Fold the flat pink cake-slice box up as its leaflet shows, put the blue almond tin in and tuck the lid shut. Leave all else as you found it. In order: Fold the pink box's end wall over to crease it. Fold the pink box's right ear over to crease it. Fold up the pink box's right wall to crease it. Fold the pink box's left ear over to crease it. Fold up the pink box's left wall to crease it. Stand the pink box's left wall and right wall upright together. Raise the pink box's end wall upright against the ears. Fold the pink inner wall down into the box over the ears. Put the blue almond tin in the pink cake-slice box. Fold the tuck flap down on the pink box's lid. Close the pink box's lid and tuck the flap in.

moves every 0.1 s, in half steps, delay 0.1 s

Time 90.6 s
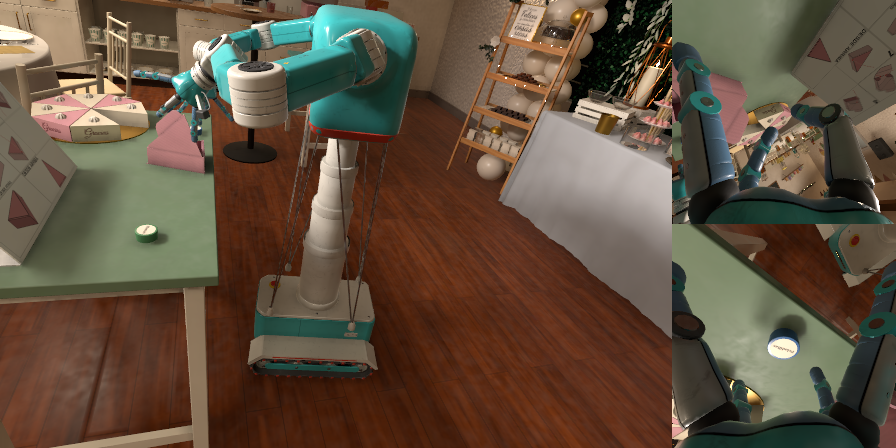C531 R399623596493599490514491401126t500402606i599500606m500555623r418500619e441557662 L408583491429570506491500400025t500519623i592500612m500481623r404500609e475546421

R499528498
R500524500
R502522499
R502518499
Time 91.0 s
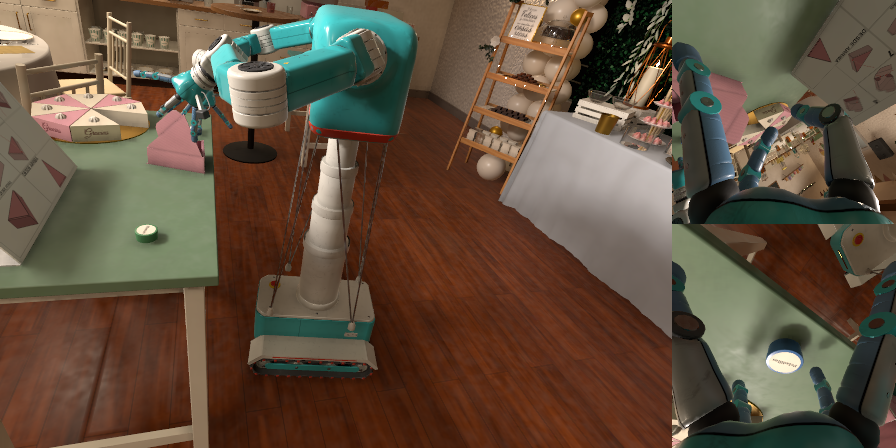C531 R398629595493599490514492401126t500402606i599500606m500555623r418500619e441561660 L408583491429570506491500400025t500519623i592500612m500481623r404500609e475546421

R502510499
hold
hold
hold
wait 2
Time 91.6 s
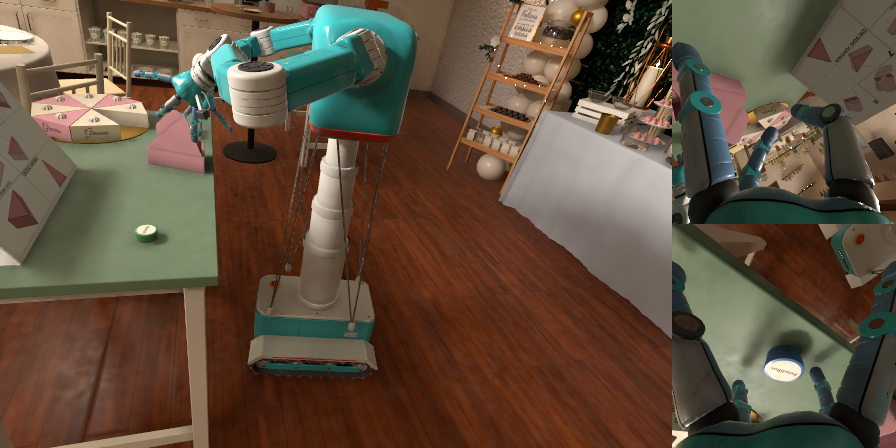C531 R399632595493599490514491401126t500402606i599500606m500555623r417500619e442562660 L408583491429570506491500400025t500519623i592500612m500481623r404500609e475546421

R503496501
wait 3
Rm500483500r501500501
Rr499500499
Rm500485500r515500507
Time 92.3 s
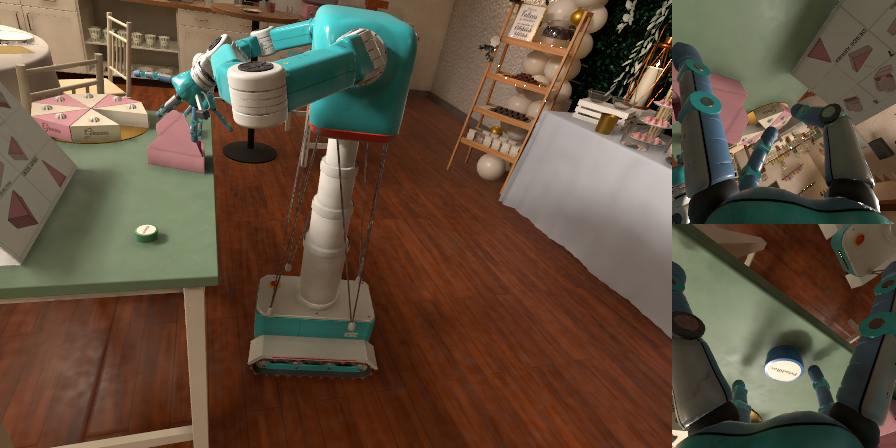C531 R399632595492599490514492401126t500402606i599500606m500547623r418500619e442562660 L408583491429570506491500400025t500519623i592500612m500481623r404500609e475546421

Rm500487500r518500508
Rr518500507
Rr517500505
Rm500497500r513500503
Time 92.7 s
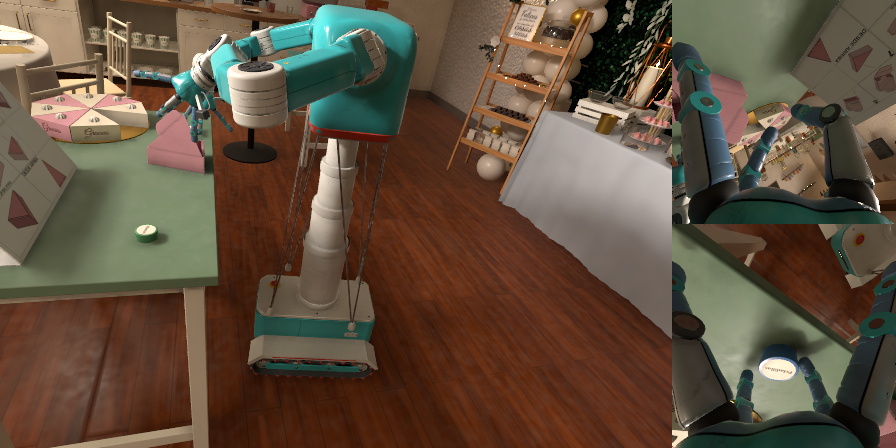C531 R399632595492599490514491401116t500402606i599500606m500532623r436500627e442562660 L408583491429570506491500400025t500519623i592500612m500481623r404500609e475546421

Rr511500502
Rr508500501
Rr506500500
Rr505500500
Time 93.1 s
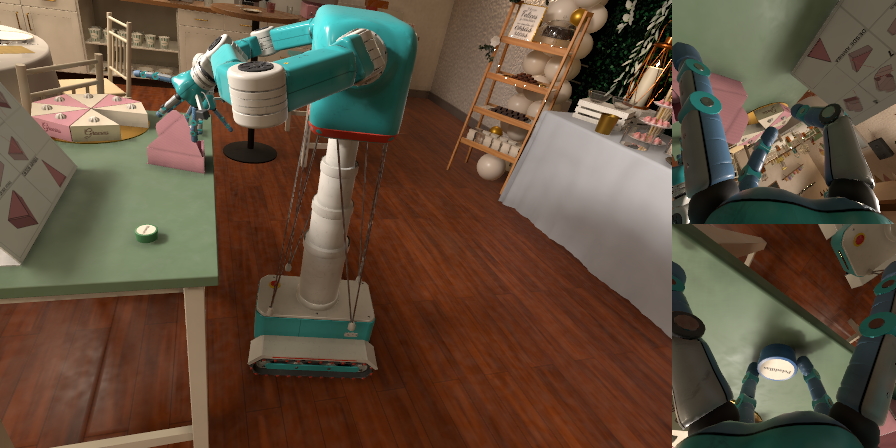C531 R399632595492599490514491401115t500402606i599500606m500530623r449500630e442562660 L408583491429570506491500400025t500519623i592500612m500481623r404500609e475546421

Rr505500499
Rm500498500r493500497
Rr500500498
Rm500497500r502500498
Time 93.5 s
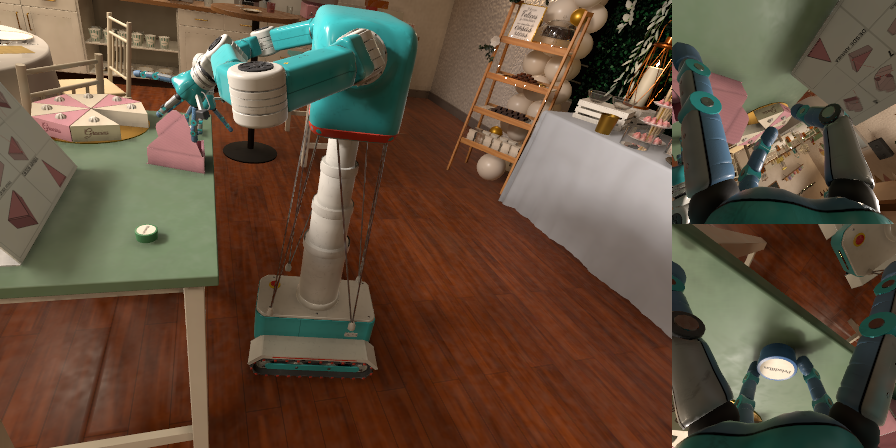C531 R399632595492599490514491401114t500402606i599500606m500530623r450500628e442562660 L408583491429570506491500400025t500519623i592500612m500481623r404500609e475546421

Rr508500499
Rm500499500r509500499
Rr512500499
Rm500498499r515500498
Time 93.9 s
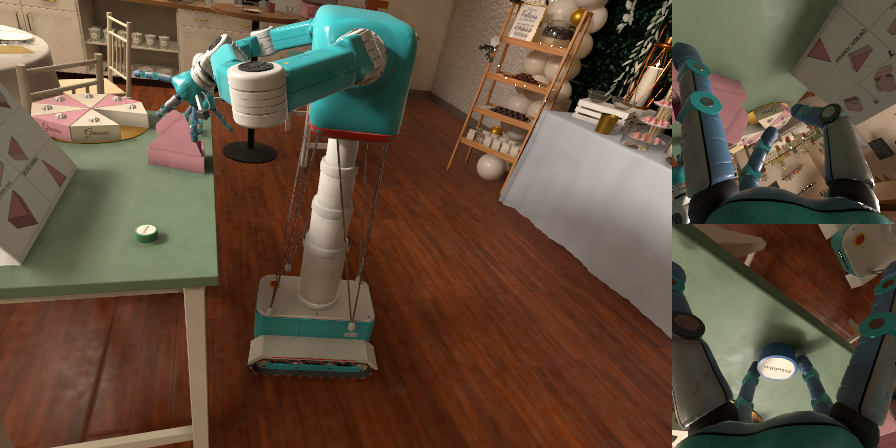C531 R399632595493599490514491401113t500402606i599500606m500529624r455500627e442562660 L408583491429570506491500400025t500519623i592500612m500481623r404500609e475546421

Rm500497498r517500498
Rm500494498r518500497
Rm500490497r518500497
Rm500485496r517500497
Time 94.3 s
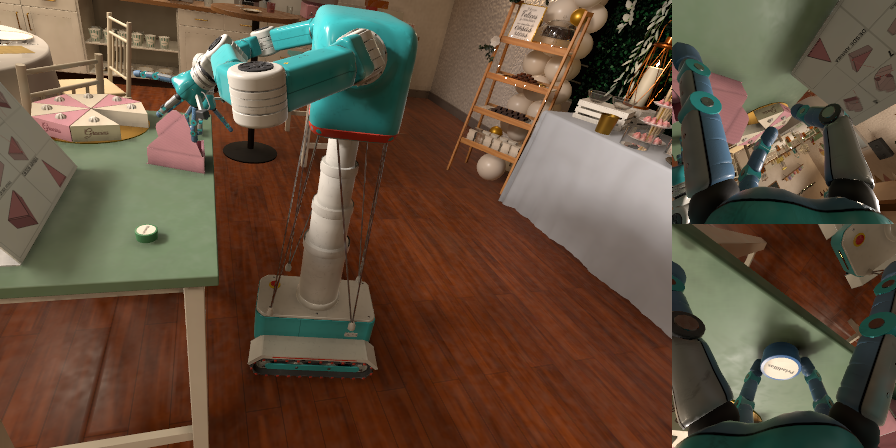C531 R399632595493599490514492401117t500402606i599500606m500533624r460500626e442562660 L408583491429570506491500400025t500519623i592500612m500481623r404500609e475546421

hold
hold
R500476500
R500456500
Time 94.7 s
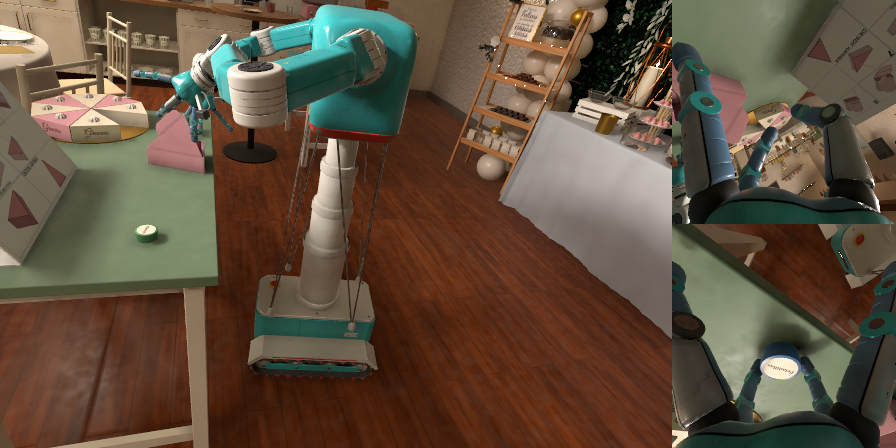C531 R399631595493599490514492401116t500402606i599500606m500532624r460500626e442562660 L408583491429570506491500400025t500519623i592500612m500481623r404500609e475546421

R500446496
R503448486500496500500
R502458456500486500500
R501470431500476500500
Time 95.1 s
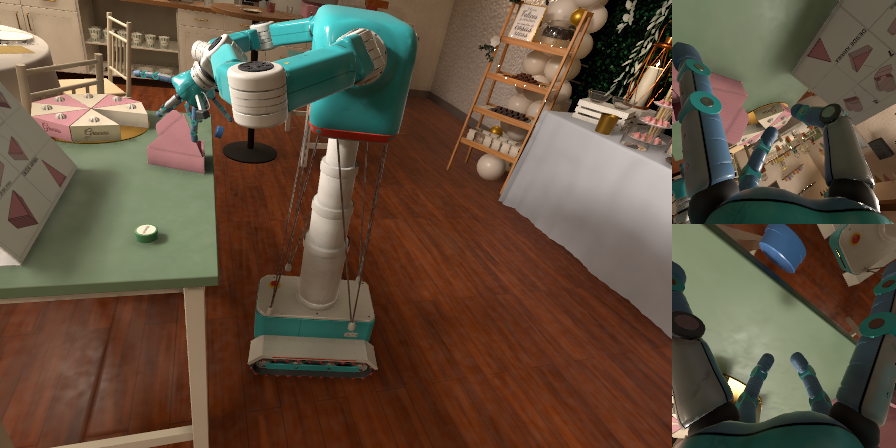C531 R399621593492599490516492402103t500402606i599500606m500519620r475500623e440557660 L408583491429570506491500400025t500519623i592500612m500481623r404500609e475546421

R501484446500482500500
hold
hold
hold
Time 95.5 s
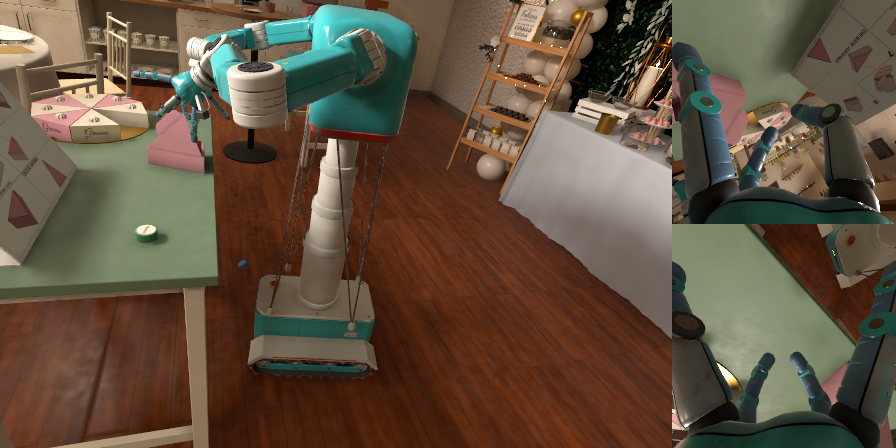C531 R399618584494599490526492404102t500402606i599500606m500518620r476500623e437557653 L408583491429570506491500400025t500519623i592500612m500481623r404500609e475546421

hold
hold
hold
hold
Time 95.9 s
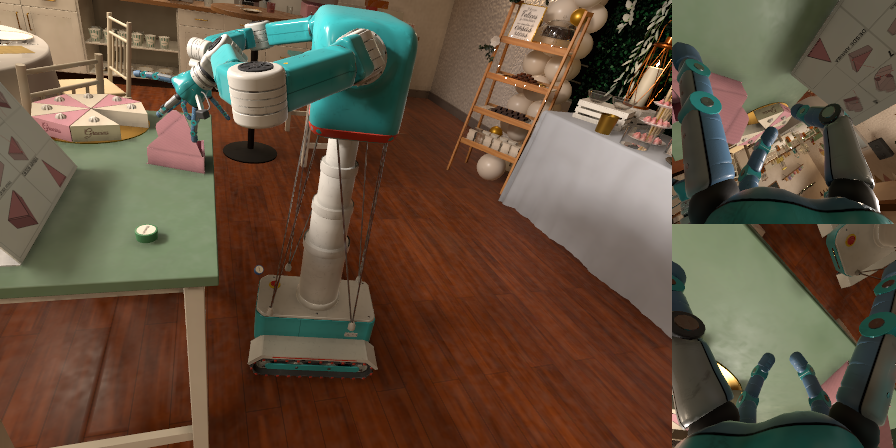C531 R399618584494599489526491404102t500402606i599500606m500518620r476500623e437557653 L408583491429570506491500400025t500519623i592500612m500481623r404500609e475546421

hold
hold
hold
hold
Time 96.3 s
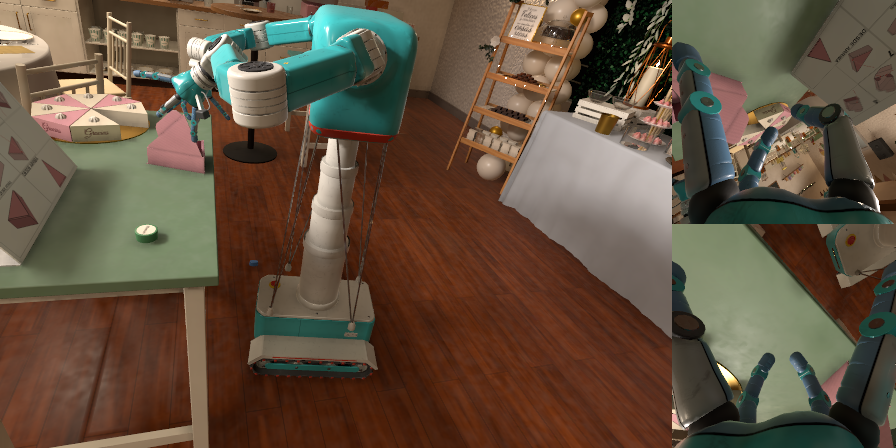C531 R399618584494599489526491404102t500402606i599500606m500518620r476500623e437557653 L408583491429570506491500400025t500519623i592500612m500481623r404500609e475546421

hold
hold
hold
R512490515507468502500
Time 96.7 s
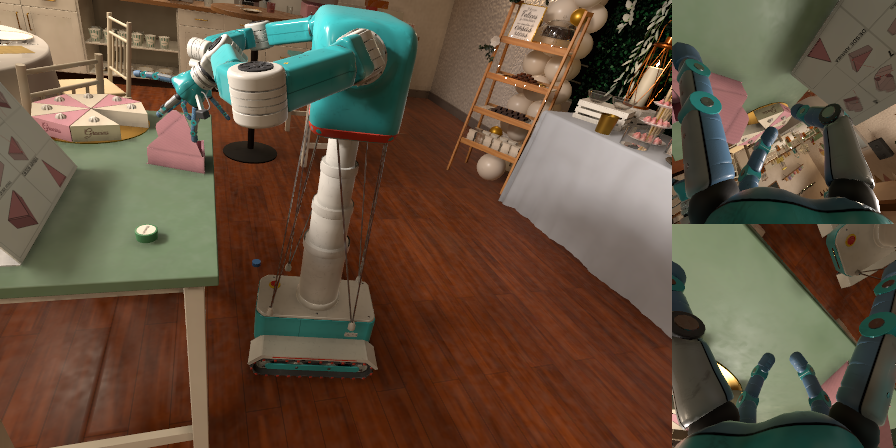C531 R399618584494599489526491404102t500402606i599500606m500518620r476500623e437557653 L408583491429570506491500400025t500519623i592500612m500481623r404500609e475546421

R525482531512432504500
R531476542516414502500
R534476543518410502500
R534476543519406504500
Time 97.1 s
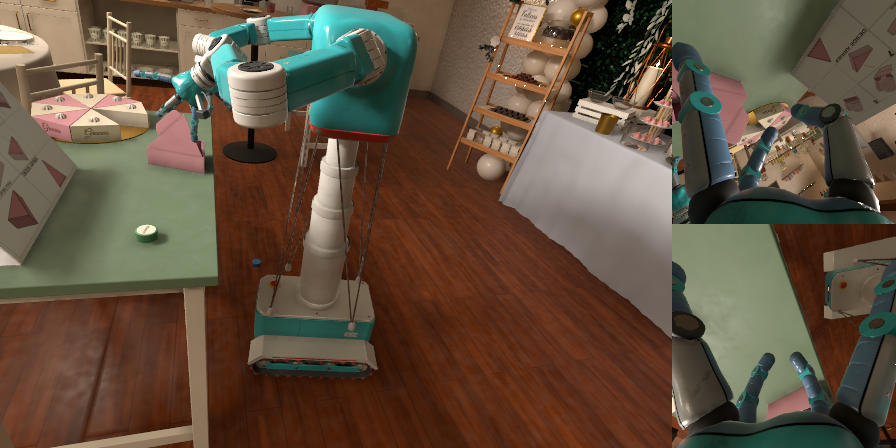C531 R404615591495600496568501427102t500402606i599500606m500518620r476500623e437553658 L408583491429570506491500400025t500519623i592500612m500481623r404500609e475546421

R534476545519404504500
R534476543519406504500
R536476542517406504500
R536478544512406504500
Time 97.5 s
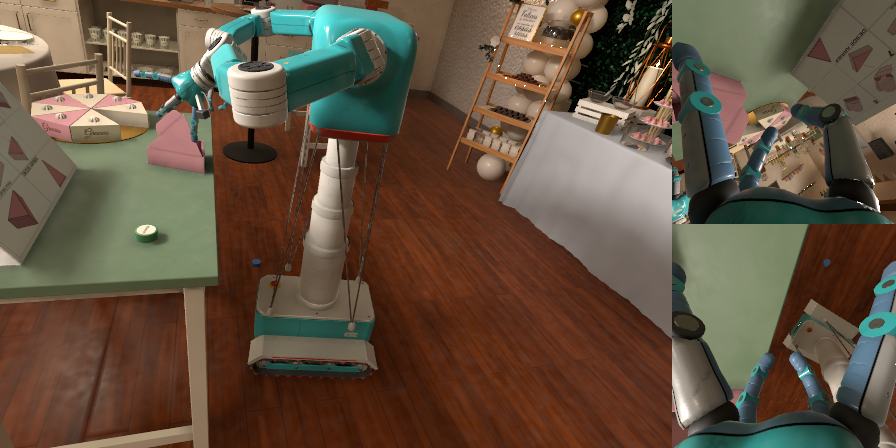C531 R411611601491599505599510489102t500402606i599500606m500518620r476500623e440545664 L408583491429570506491500400025t500519623i592500612m500481623r404500609e475546421

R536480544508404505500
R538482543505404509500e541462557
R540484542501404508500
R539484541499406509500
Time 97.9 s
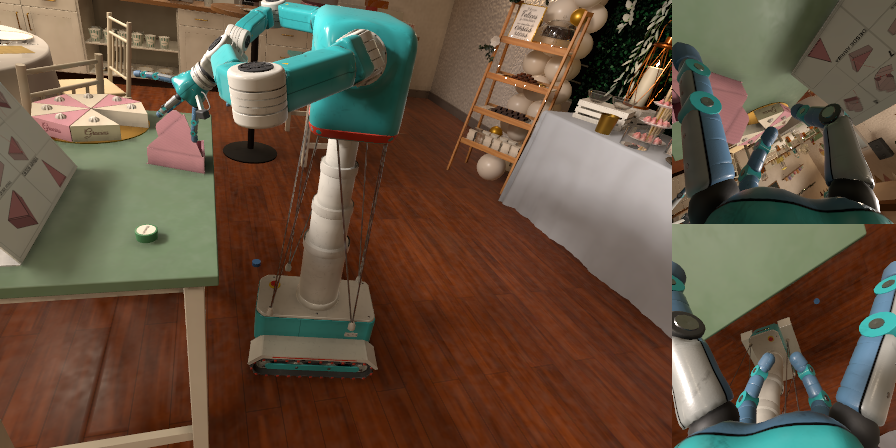C531 R418607610482598501581514557102t500402606i599500606m500518620r476500623e447538675 L408584491429570506491500400025t500519623i592500612m500481623r404500609e475546421

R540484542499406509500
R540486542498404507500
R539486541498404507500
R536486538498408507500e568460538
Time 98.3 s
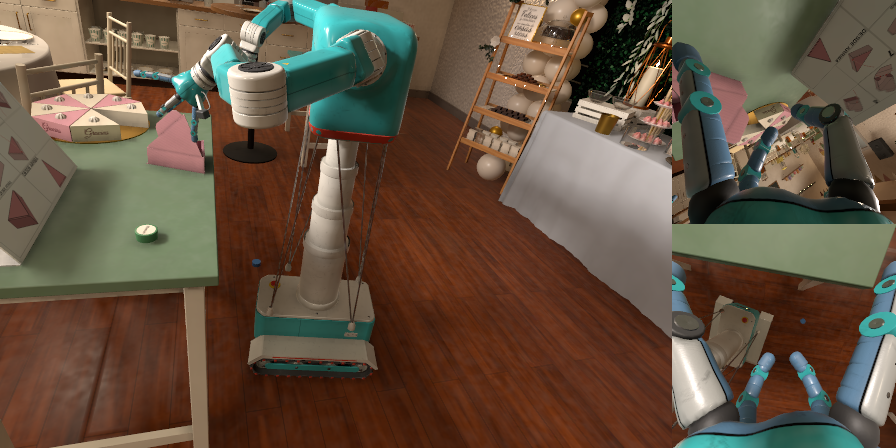C531 R426604619481597486524518595102t500402606i599500606m500518620r476500623e461531689 L408583491429570506491500400025t500519623i592500612m500481623r404500609e475546421

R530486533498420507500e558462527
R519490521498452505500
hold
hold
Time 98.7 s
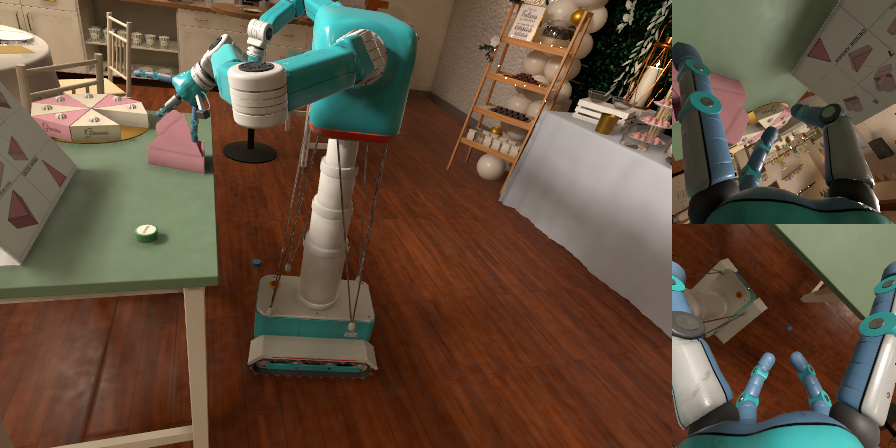C531 R432602624485596476478520595102t500402606i599500606m500518620r476500623e473524695 L408583491429570506491500400025t500519623i592500612m500481623r404500609e475546421

hold
hold
hold
Rt500503503i496500503m500507503r493500502
Rt500511509i488500509m500525507r477500504
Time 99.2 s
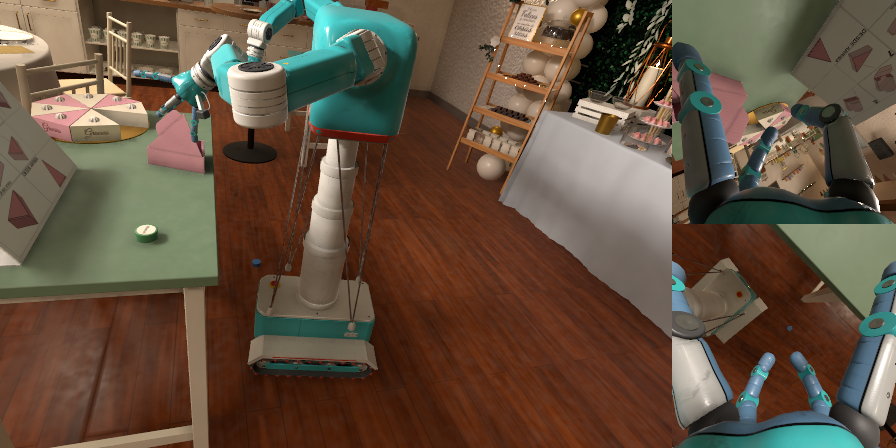C531 R431602624485596477478520595102t500402606i598500606m500518620r476500623e473524695 L408583491429570506491500400025t500519623i592500612m500481623r404500609e475546421

Rt500519514i480500514m500539506r462500502
Rt500520514i479500513m500543501r460500498
Rt500514509m500533497r472500496
Rm500519496
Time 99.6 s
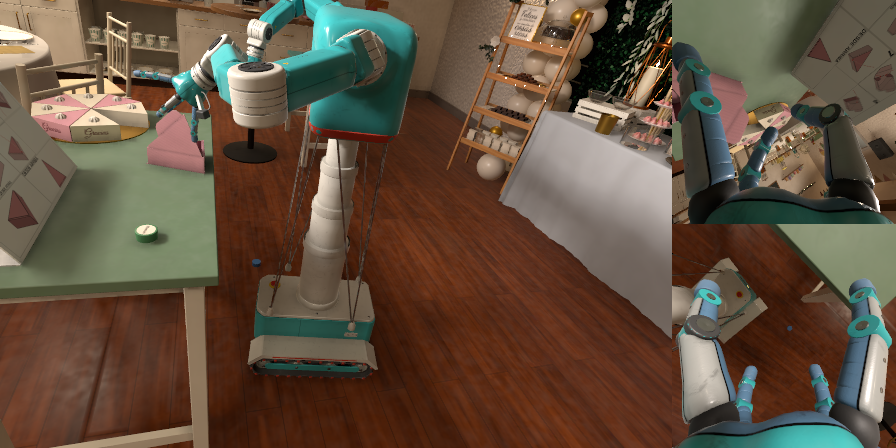C531 R431602624485596477478520595124t500422621i578500620m500560627r437500626e473524695 L408583491429570506491500400025t500519623i592500612m500481623r404500609e475546421

Rt500503501
hold
R502502506502500499500t500505499i495500500m500497499r503500499 L504498494500502500500
R511524528506500498500t500512499i487500500m500488499r511500499 L520498469497510497500e542498475
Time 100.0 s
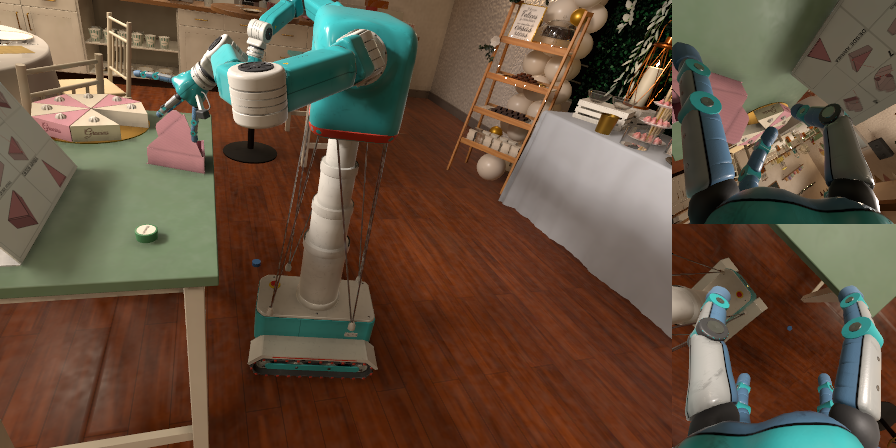C531 R431602624485596477478520595126t500428623i573500623m500572624r428500624e473524695 L408583491429570506491500400025t500519623i592500612m500481623r404500609e475546421

R519546555509500495500t500512500i488500500 L536498437491518493500
R525560570510500494500t500510500i489500500m500490499r510500499 L548500419487524490500
R528568577510498494500t500507500i488500500m500489500r511500500 L552498413487526490500
R527570580512500491500t500505500i488500500m500488500r512500500 L551500410487526490500
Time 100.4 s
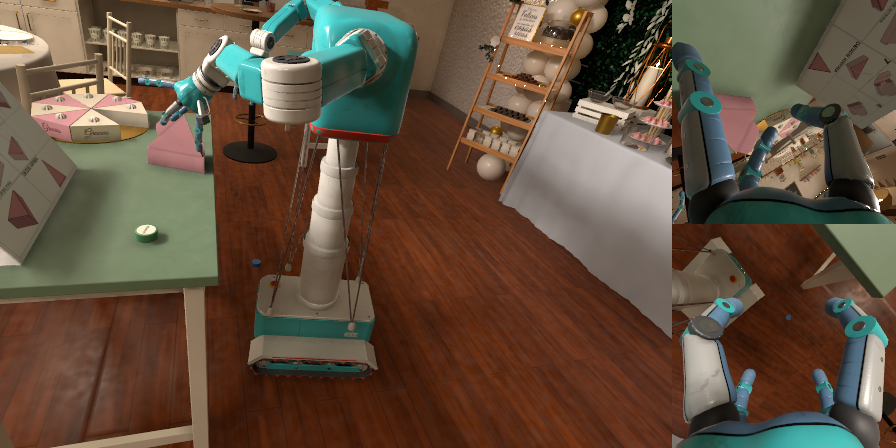C531 R435613636489598483478514597103t500442623i558500623m500558623r442500623e477525697 L416584477435575511477494403025t500519623i592500612m500481623r404500609e489540413

R526570578512500491500t500504500i496500500m500495500r505500500 L552500407487526488500
R524572572510500494500t500505500i496500500m500495500r505500500 L553500409489526487500
R521578565510500494500t500505500i499500500m500499500r501500500 L553500409487528488500
R515590544509500495500t500505500i485500499m500485499r515500499 L553502411487528490500
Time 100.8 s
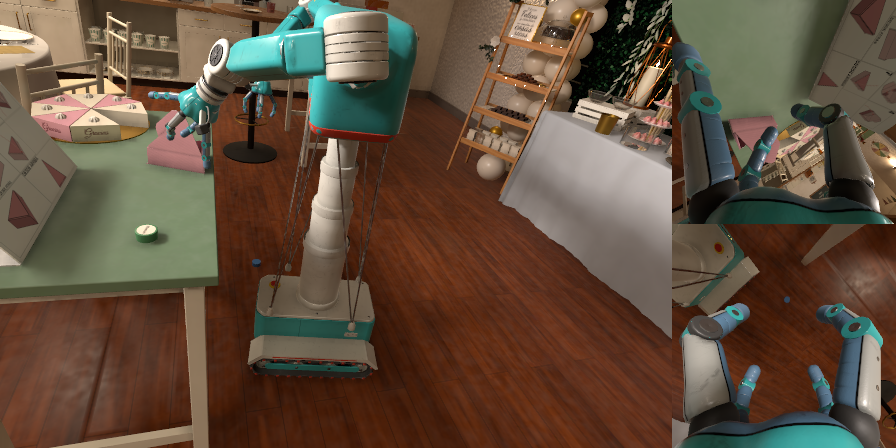C531 R440630653494599491479508597088t500448623i550500623m500550623r450500623e481529699 L428585458444582516458489410025t500519623i592500612m500481623r404500609e511521409

R508600527506500498500t500501500i498500500m500498500r502500500 L555504414487528490500
R506604517504500499500t500505500i492500500m500492500r508500500e466566485 L565510423485528489500
R506604515504500499500t500501500i505500500m500505500r495500500 L575518433484530487500
R503604514504500499500t500501500 L579520439486532486500
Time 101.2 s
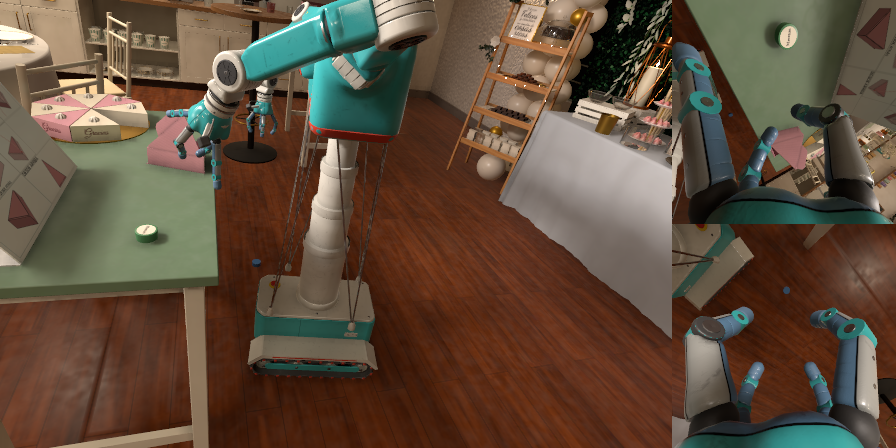C531 R442652659497600495479505598076t500453623i542500623m500542623r458500623e476541697 L441587441455587518439485422025t500519623i592500612m500481623r404500609e525506414

R505606513504500499500m500505500r495500500 L580522441486532486500e536476516
R506606515504500499500 L582522440484532487500
R506606515504500499500 L582522440484532487500
R504606516504500499500 L582522440484530487500
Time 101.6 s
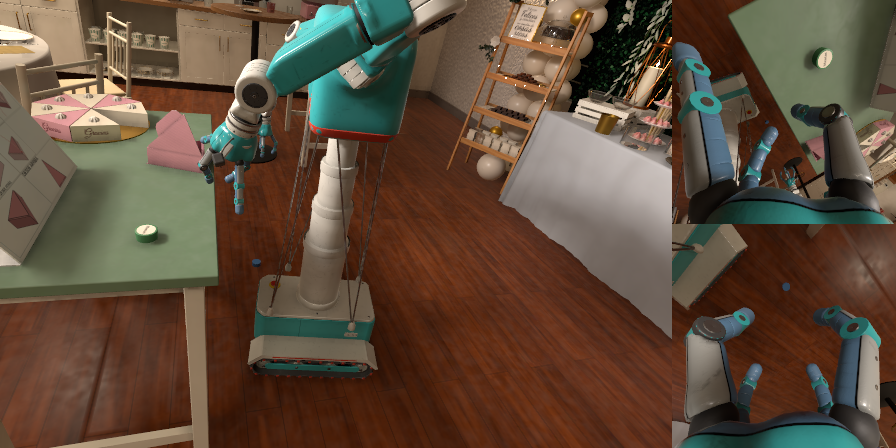C531 R443675662499600497479502598081t500453623i547500623m500547623r453500623e471558691 L459592428468593518422485440025t500519623i592500612m500481623r404500609e533500418

R503604514504500499500 L580522441486530486500
R505598513 L582522440486532486500
R505586513504500499500 L583524442484532487500
R502550510 L580530452484530487500
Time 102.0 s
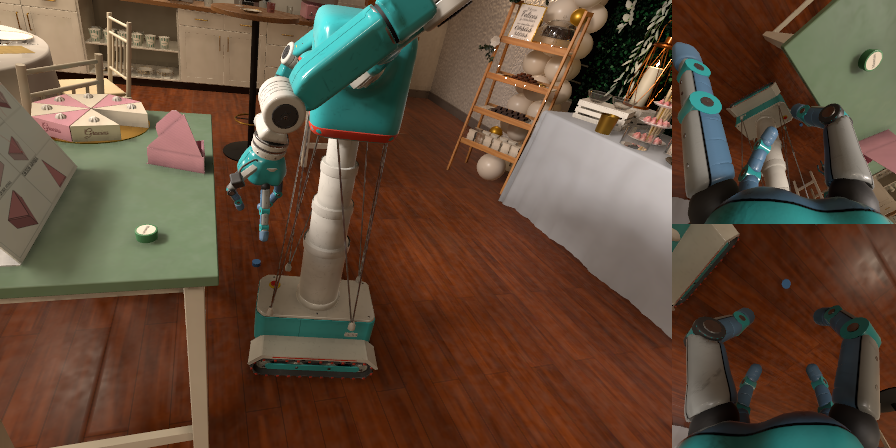C531 R444698665500600499479501598081t500453623i547500623m500547623r453500623e469576681 L477597415481597514409487460025t500519623i592500612m500481623r404500609e538497421

R500516504 L578538459486530486500
L577546466486530486500
L575552471486530486500
L570550477487528488500e492512490
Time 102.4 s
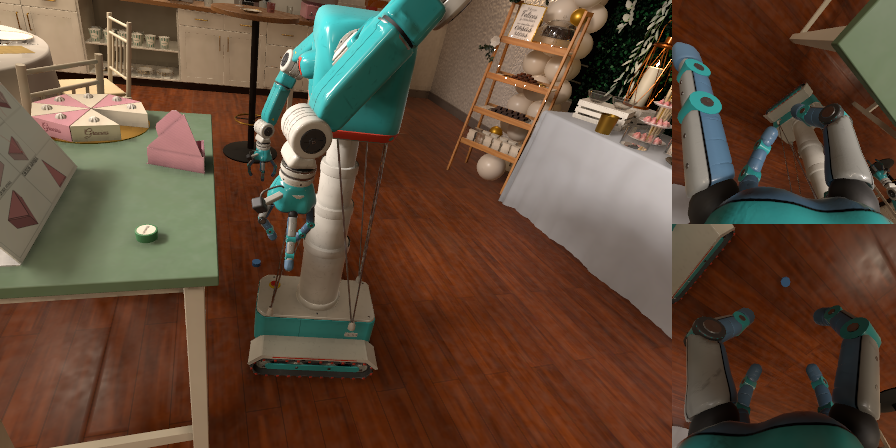C531 R444702666500600500479500598081t500453623i547500623m500547623r453500623e469582677 L494607407493600506402494482025t500519623i592500612m500481623r404500609e538496422

L561542481487524490500
L536524488493514494500
L514506497
hold
